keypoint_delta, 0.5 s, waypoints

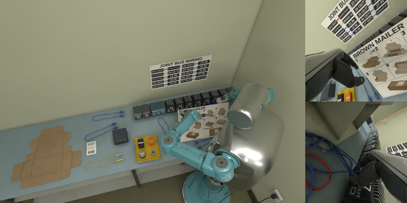R 535 1425 1103, -5 94 33, -99 0 -17, 3, tips 16 33 124, 16 58 126, 6 45 63. L 187 1219 809, 1 100 0, 40 0 -92, 17, tips 15 -25 124, 15 -69 125, 7 -43 74. Base. Camera 1492, -4 78 63, 100 5 0

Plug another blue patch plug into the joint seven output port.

R501505505492500499502500499t501515494i503483493m500500500 L499500500499499503502499495t500500500i500501499m500501499 B501500500
